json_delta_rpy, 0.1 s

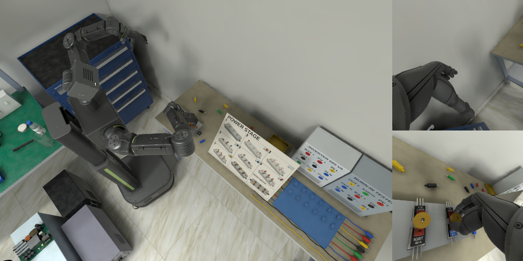R 464 -178 69, -1 2 -100, 90 -44 -2, 18, tips 11 26 104, 17 56 105, 3 57 105, -11 52 102, -23 53 92. L 448 329 312, 0 0 -100, -100 0 0, 81, tips 13 10 103, 18 -89 104, 3 -90 105, -11 -90 102, -24 -88 86. Base. Camera 173 -792 1211, 22 42 -88, 82 -56 -7

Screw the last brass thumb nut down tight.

{"right": {"position": {"x": 0.4, "y": -0.9, "z": -1.2}, "rotation": {"roll": -0.4, "pitch": 0.0, "yaw": -11.9}, "grip": 0.04, "thumb": {"thumb_x": 0.7, "thumb_y": -1.1, "thumb_z": 0.0}, "middle": {"middle_x": -0.4, "middle_y": -1.7, "middle_z": -1.1}}, "left": {"position": {"x": 0.0, "y": 1.0, "z": -0.2}}}
